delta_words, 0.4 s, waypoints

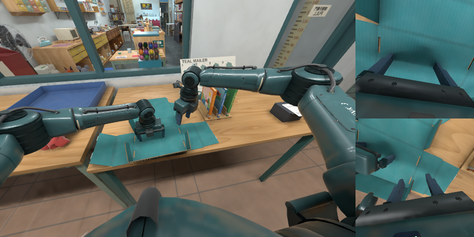R 27 367 419, -11 99 9, 66 1 75, 56. L -133 475 398, -4 98 17, 98 0 22, 105. Base. Head -11 41. Camera 491, 0 66 75, 100 0 0

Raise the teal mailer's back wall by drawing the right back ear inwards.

R left 14 down 6 away 57 tipaway 4 ccw 28 tipright 3 open 39 L down 11 tipaway 0 B500500500 E500500
